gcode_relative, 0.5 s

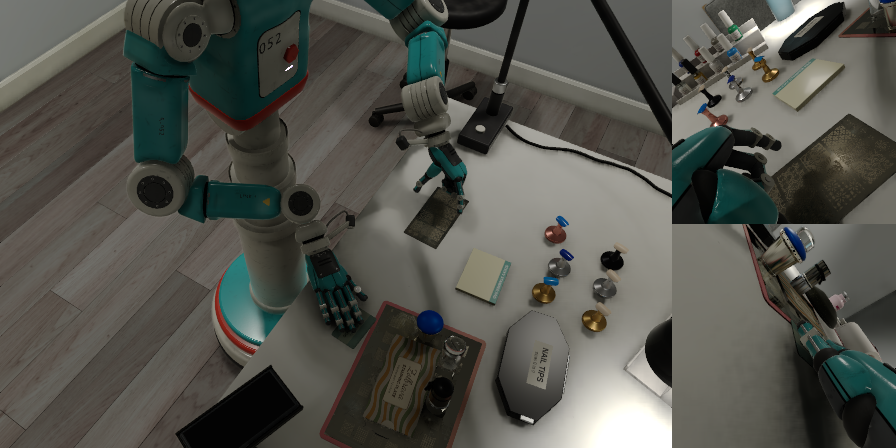R 349 -175 725, 27 -13 -95, 85 -43 30, 19, tips 36 69 49, 18 94 64, 3 101 68, -12 96 64, -26 81 56. L 371 55 777, 4 -37 -93, -100 -5 -2, 49, tips 10 10 80, 10 -70 81, 4 -29 48, -6 -27 40, -14 -26 38. Camera 611 -501 1469, -39 47 -79, 77 64 0

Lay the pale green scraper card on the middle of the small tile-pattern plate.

T1 G91 G1 X0.4 Y0.9 Z-3.9 A0.0 B0.0 C0.0 S19.0
T1 M100 (index) 0.0 0.2 -1.3
T1 M100 (middle) 0.0 -0.3 1.3
T1 M100 (little) 0.0 0.1 -0.1
T2 G91 G1 X-48.2 Y71.2 Z45.6 A0.2 B-6.3 C-0.4 S47.3
T2 M100 (thumb) -0.2 -1.1 -0.9
T2 M100 (index) -0.9 0.3 -1.0
T2 M100 (ring) 0.1 0.1 2.1
